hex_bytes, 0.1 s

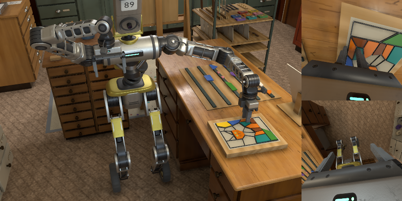R -203 579 1151, 0 100 0, -98 0 -22, 110. L 432 885 1190, 1 100 0, 16 0 -99, 29. Base. Camera 931, -3 54 84, 100 5 0

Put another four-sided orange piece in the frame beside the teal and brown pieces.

800800800800800800000800800800800800800B1B800800800
